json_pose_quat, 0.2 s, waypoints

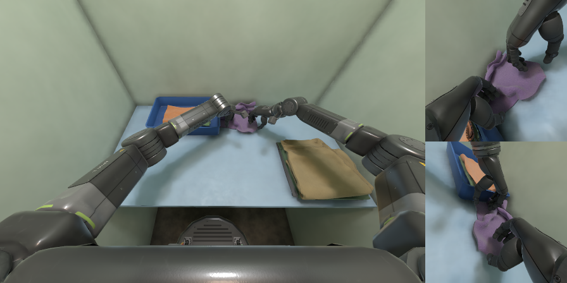R 593 -223 50, 6 5 -100, 74 67 8, 36, tips 15 21 124, 21 72 125, 4 73 125, -13 73 121, -28 75 109. L 619 -89 47, 5 -2 -100, -90 43 -6, 36, tips 15 -22 124, 21 -72 126, 4 -73 125, -12 -73 122, -27 -75 109. Base. Head 0 52. Camera 82 -2 594, 59 0 -80, 0 -100 0
{"right": {"position": [0.593, -0.223, 0.050], "rotation": [0.017, 0.405, 0.914, 0.037], "gripper": 0.036, "thumb": [0.015, 0.021, 0.124], "index": [0.021, 0.072, 0.125], "middle": [0.004, 0.073, 0.125], "ring": [-0.013, 0.073, 0.121], "little": [-0.028, 0.075, 0.109]}, "left": {"position": [0.619, -0.089, 0.047], "rotation": [0.016, -0.536, 0.844, -0.024], "gripper": 0.036, "thumb": [0.015, -0.022, 0.124], "index": [0.021, -0.072, 0.126], "middle": [0.004, -0.073, 0.125], "ring": [-0.012, -0.073, 0.122], "little": [-0.027, -0.075, 0.109]}, "base": [0.000, 0.000, 0.000], "head": [0.000, 0.906]}

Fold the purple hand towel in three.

{"right": {"position": [0.597, -0.222, 0.036], "rotation": [0.019, 0.404, 0.913, 0.043], "little": [-0.028, 0.077, 0.109]}, "left": {"position": [0.622, -0.088, 0.034], "rotation": [0.012, -0.539, 0.842, -0.024], "gripper": 0.035, "thumb": [0.015, -0.021, 0.124], "middle": [0.004, -0.072, 0.124]}}
